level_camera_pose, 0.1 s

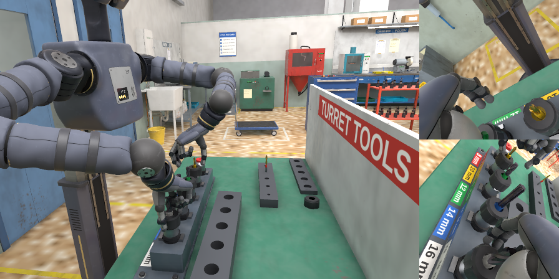R -109 371 584, 0 100 0, 30 0 95, 56, tips 15 11 124, 24 82 126, 7 83 125, -10 40 66, -22 39 59. L -73 323 824, 1 100 0, 100 -1 -3, 62, tips 15 -8 124, 23 -85 125, 6 -86 125, -10 -40 66, -21 -39 59. Base. Camera 494, -1 29 96, 100 4 0
R473593396500600500530500595056t500500500i500500500m500500500r500500500l500500500 L482581456501600500600499497062t500500500i500500500m500500500r500500500l500500500 B500500500

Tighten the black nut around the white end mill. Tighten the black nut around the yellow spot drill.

R473593396500600500483500599057i500501500 L483582463500600500599500513062t500501500r500500499
